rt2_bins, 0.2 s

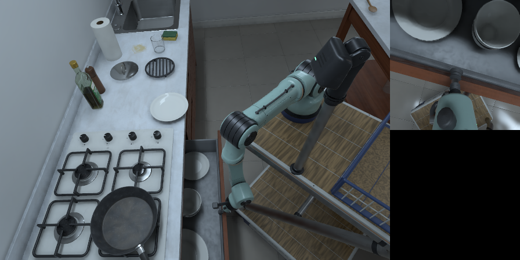R 267 472 175, 27 43 -86, 95 -28 15, 40. Camera 0 761 1392, 47 -37 -80, -70 -71 -9

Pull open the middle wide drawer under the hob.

0 105 105 127 104 143 136 0
